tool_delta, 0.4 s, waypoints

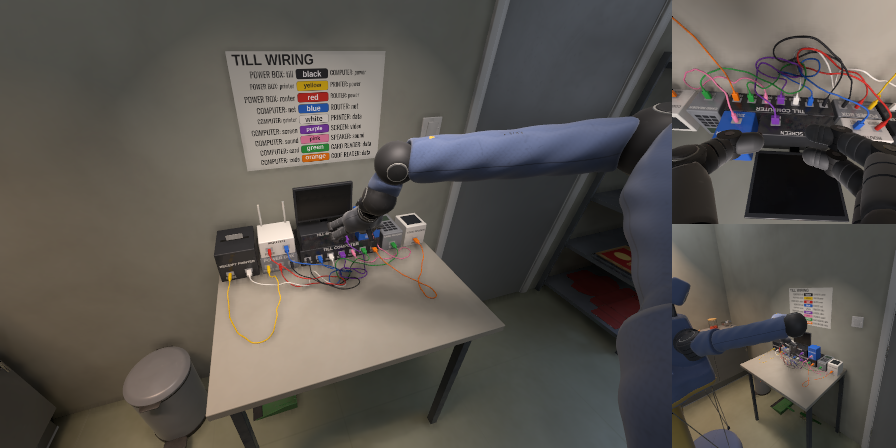R 48 488 711, -19 78 60, -96 -1 -29, 46, tips 0 -35 159, 15 33 160, -15 34 160. Base. Head -17 32. Camera 1501, 0 54 84, 100 0 0

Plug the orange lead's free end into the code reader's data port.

R498545489501493499503t500499501i500501500m500501500 B500500500
